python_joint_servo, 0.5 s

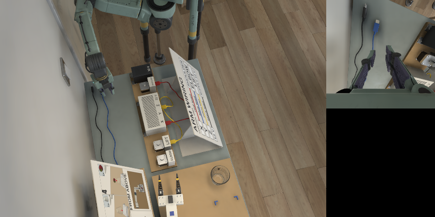R joints 83 109 -82 113 111 -89 -13, 629 -168 96, 1 1 -100, -71 71 0, 27. Torso joints 570. Base. Camera 1286 298 1504, -40 -12 -91, -24 97 -2
arm.servo_j([1.446, 1.910, -1.432, 1.975, 1.940, -1.547, -0.232])
arm.gripper.move(0.027)
torso.move(0.570)
base.move(0.000, 0.000, 0.000)

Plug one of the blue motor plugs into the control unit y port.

arm.servo_j([1.513, 1.897, -1.497, 1.969, 1.893, -1.514, -0.132])
